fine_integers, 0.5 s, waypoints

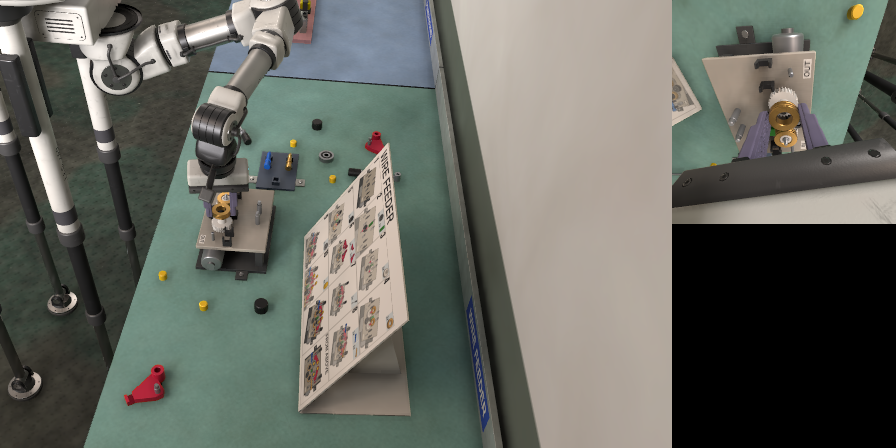R 500 -273 106, -2 11 -99, -98 -18 0, 36. Base. Camera 712 -1241 1016, 1 72 -69, 100 4 7
50047,-27304,10645,-23522,19664,1372,3597,0,0,0

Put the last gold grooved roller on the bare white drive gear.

50049,-27281,9561,-23518,19674,1364,2994,0,-9,0
